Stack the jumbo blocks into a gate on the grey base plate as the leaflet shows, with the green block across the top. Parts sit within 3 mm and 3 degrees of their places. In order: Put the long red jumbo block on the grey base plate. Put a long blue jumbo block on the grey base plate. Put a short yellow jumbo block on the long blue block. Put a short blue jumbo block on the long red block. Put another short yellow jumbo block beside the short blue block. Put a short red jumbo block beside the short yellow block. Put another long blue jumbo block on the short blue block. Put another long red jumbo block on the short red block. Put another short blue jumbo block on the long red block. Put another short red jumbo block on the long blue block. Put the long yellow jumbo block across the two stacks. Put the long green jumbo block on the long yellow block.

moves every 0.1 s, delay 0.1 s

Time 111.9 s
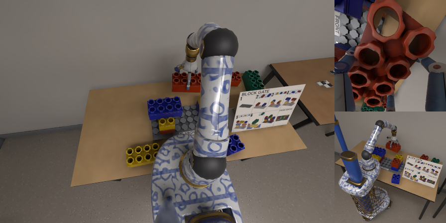C560 R536653400499600501499499600121t500418646i550533647m446533648e537550326 E492560

R544495469499495500500t501519505m503489500
R542496467499495500500t501519505i488480499
R540496465499495500500t501519505
R538496462499496500500t501519505
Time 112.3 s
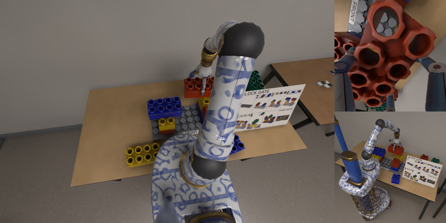C560 R552652389499600502492498600121t500418646i550533647m446532648e543545320 E492560

R535498462499496499500t501519505
R528506468499497499500t502519505
R520514476499497500500t502519505
R511515486t502520505m503489500
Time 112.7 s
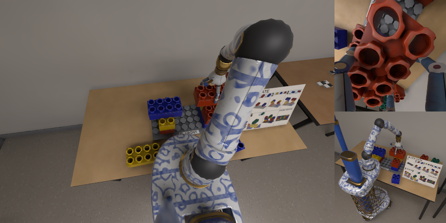C560 R566652374500600501486499599121t500418646i550533647m446532648e548540311 E492560

R504511494t502520505
R501506498t502520505m502488500
Rt502520505
Rt502520505
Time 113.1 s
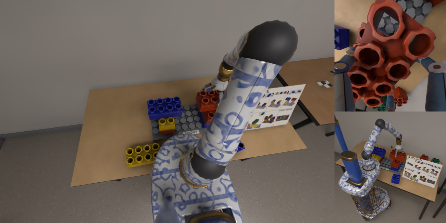C560 R570657370499600501485499599121t500418646i550533647m446532648e551541311 E492560

Rt502520506
Rt502520506
R499501501t502520506
R497503501501499500500t502521506i489481499
R497504501t502521506
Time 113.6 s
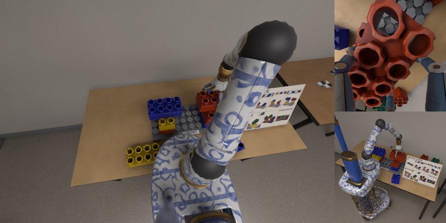C560 R569658370499600501484499599121t500417645i549533647m445531648e550541312 E492560

R498504500t502521506m503490501
R499505501t502521506
R500505501t502521506
R500505500t502521506
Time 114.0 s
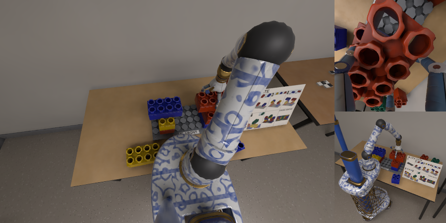C560 R568661371499600502484498599121t500418646i549533647m445532648e551542313 E492560

R500505499t502521506
R500505500t502521506
R500505500t502521506
R500505500t502521506
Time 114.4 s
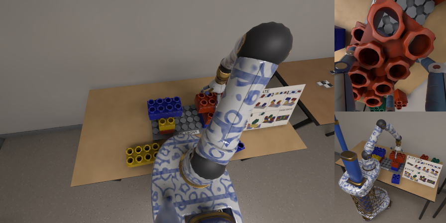C560 R568663371499600502484498599121t500418646i549533647m445532648e551543314 E492560

R500505500t502521506
R500504500t502521506
R500502500t502521506
R500499500t502521506
Rt502522506i490480499
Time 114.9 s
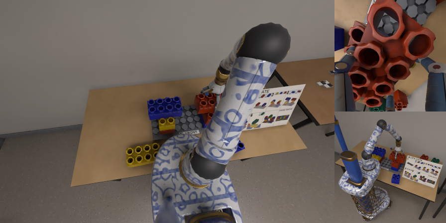C560 R568664371500600502484498599121t500417646i549533647m445532648e551543315 E492560

Rt502522506
Rt502521506
Rt502521506
Rt502522506
R500500500501500500500t501515505i491487500m503494501
R500501500t500504501i498496500m501498500
R500502500t500499500i501500500m499500500
